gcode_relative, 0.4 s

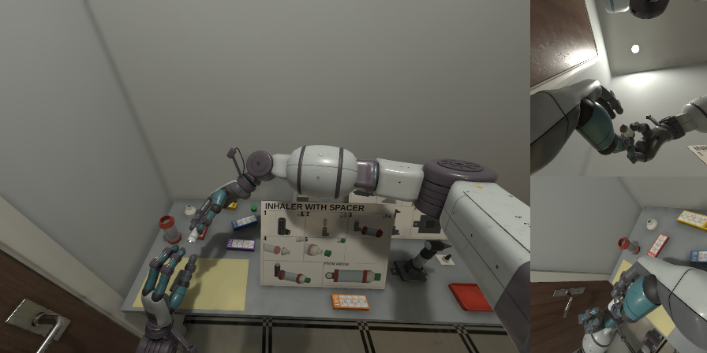R 495 166 253, -84 49 -24, 51 54 -68, 12, tips 22 41 153, 34 73 154, 9 74 155. L 418 198 224, 86 -40 31, 21 -28 -94, 49, tips 21 -23 153, 34 -93 154, 9 -92 154. Base. Camera 136 -4 738, 76 -3 -65, -5 -100 0

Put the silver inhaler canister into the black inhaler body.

T1 G91 G1 X0.0 Y0.0 Z0.0 A0.0 B0.0 C0.0 S0.0
T2 G91 G1 X24.9 Y-9.3 Z8.6 A0.5 B0.5 C-1.0 S34.6
T2 M100 (thumb) 0.1 -4.9 0.0
T2 M100 (index) 0.0 4.6 0.0
T2 M100 (middle) 0.0 6.4 0.0
